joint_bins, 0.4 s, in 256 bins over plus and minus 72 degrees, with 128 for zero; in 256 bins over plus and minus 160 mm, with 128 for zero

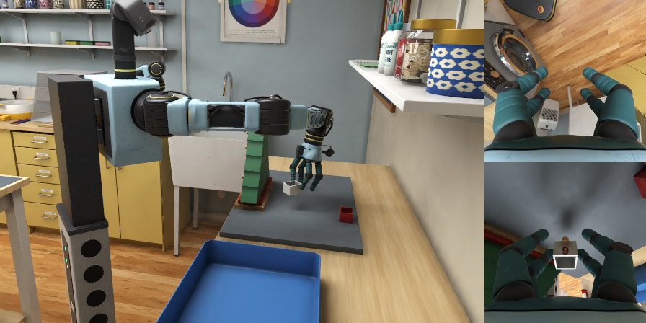R joints 93 41 -102 69 102 -91 125, 532 -272 977, -21 3 -98, -13 -99 0, 47, tips 18 -32 131, 19 32 131, -19 26 133, -19 -26 133. L joints 122 105 -103 131 96 -109 -45, 303 400 1081, -1 0 -100, -30 95 0, 50, tips 19 33 131, 19 -33 131, -19 -33 131, -19 33 131. Torso joints 743. Base. Camera -294 -1159 1417, 53 80 -30, 84 -54 2

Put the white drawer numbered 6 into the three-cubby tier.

142 152 131 182 126 115 104 109 128 128 128 128 128 128 128 128 128 128 128 128 128 128 128 128 128 128 128 111 128 128 128 128 128 128 128 128 128 128 128 128 127 128 128 128
